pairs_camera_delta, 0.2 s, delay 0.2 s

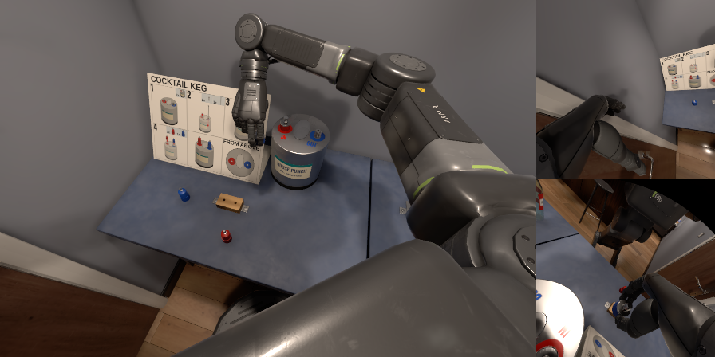R -26 -111 586, -1 57 82, -11 81 -57, 24, tips 15 27 124, 23 66 125, 6 65 125, -10 43 56, -22 41 51. L -464 -62 103, 0 58 81, 40 75 -53, 96, tips 15 12 123, 21 -106 124, 4 -106 125, -13 -107 122, -28 -104 102. Base. Head -23 54. Camera 660, 0 -58 -81

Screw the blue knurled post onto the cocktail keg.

R: position x=+97 y=-42 z=-3 rotation rx=-0.3 ry=-10.2 rz=-15.2 grip=-15 thumb thumb_x=+1 thumb_y=+15 thumb_z=-4 index index_x=-1 index_y=-7 index_z=-2 middle middle_x=+0 middle_y=-7 middle_z=-2 ring ring_x=+0 ring_y=-1 ring_z=+0 little little_x=+0 little_y=+0 little_z=+0 | L: position x=+0 y=+0 z=+0 rotation rx=+0.0 ry=-0.1 rz=+0.0 | base forward=+0 left=+0 turn_left=+0.0
